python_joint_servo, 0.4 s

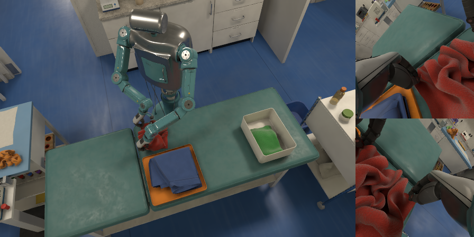R joints 59 -4 -87 73 26 -98 118, 446 36 747, -12 9 -99, 75 -65 -15, 0, tips 15 43 124, 22 53 126, 4 52 126. L joints 54 23 -53 64 54 -57 -14, 582 162 745, -12 11 -99, -75 64 16, 0, tips 12 -43 122, 16 -59 125, 4 -57 124. Torso joints 291. Base. Camera 1068 813 2253, -44 -32 -84, -49 87 -7
right.servo_j([1.025, -0.074, -1.518, 1.270, 0.455, -1.717, 2.065])
right.gripper.move(0.000)
right.move_thumb(0.015, 0.043, 0.124)
right.move_index(0.022, 0.053, 0.126)
right.move_middle(0.004, 0.052, 0.126)
left.servo_j([0.934, 0.398, -0.929, 1.109, 0.936, -0.996, -0.237])
left.gripper.move(0.000)
left.move_thumb(0.012, -0.043, 0.122)
left.move_index(0.016, -0.059, 0.125)
left.move_middle(0.004, -0.057, 0.124)
torso.move(0.291)
base.move(0.000, 0.000, 0.000)

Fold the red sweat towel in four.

right.servo_j([1.020, -0.064, -1.527, 1.292, 0.442, -1.730, 2.078])
right.gripper.move(0.027)
right.move_thumb(0.015, 0.024, 0.125)
right.move_index(0.022, 0.074, 0.126)
right.move_middle(0.003, 0.072, 0.126)
left.servo_j([0.934, 0.398, -0.929, 1.107, 0.937, -0.995, -0.239])
left.move_thumb(0.019, -0.067, 0.110)
left.move_index(0.020, -0.038, 0.117)
left.move_middle(0.005, -0.048, 0.120)
